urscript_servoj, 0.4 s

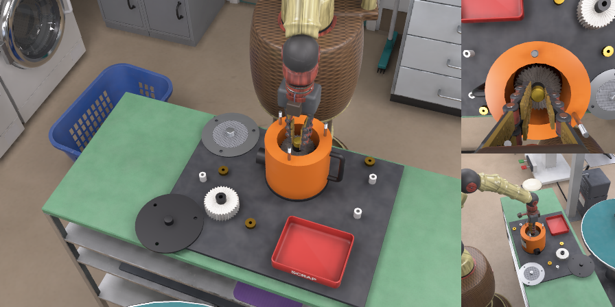R joints 2 4 32 98 0 45 15, 542 -15 1032, 0 0 -100, -29 -96 0, 22. Torso joints 266. Base. Camera 1472 -16 2124, -62 -12 -78, -10 99 -7
servoj([0.0318, 0.0776, 0.5643, 1.7125, 0.0027, 0.7817, 0.2620])
rq_move(213)
set_torso([0.266])
set_base([0.000, 0.000, 0.0000])

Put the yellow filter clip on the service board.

servoj([0.0323, 0.0589, 0.5491, 1.7152, 0.0053, 0.8115, 0.2592])
rq_move(253)
set_base([0.000, 0.000, 0.0001])
